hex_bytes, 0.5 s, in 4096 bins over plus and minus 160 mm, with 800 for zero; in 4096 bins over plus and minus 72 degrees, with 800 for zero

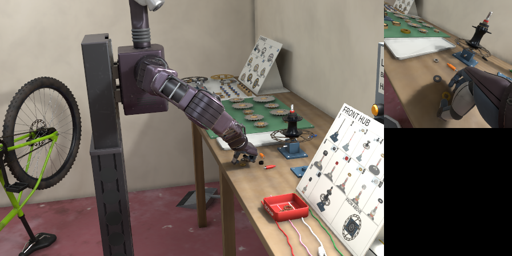R 138 663 1643, -19 92 33, 86 0 51, 18, tips 14 18 91, 14 61 92, 5 37 62, -8 33 56, -18 33 50. Base. Camera 673, -2 30 95, 100 6 0

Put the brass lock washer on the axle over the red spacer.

7F480F800800800800C51800800800800800800800800800800800800800800800800800800
